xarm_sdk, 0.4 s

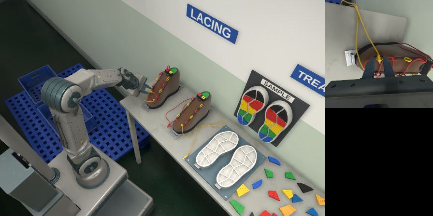R 528 18 101, 58 -19 -79, 81 -1 59, 20. Camera -97 -545 1034, 49 36 -79, 59 -80 0
arm.set_servo_cartesian([527.8, 18.5, 101.2, 143.2, 8.4, 83.4])
arm.set_gripper_position(151)

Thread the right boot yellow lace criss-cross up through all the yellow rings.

arm.set_servo_cartesian([536.7, 1.5, 90.5, 142.7, 4.9, 71.2])
arm.set_gripper_position(120)
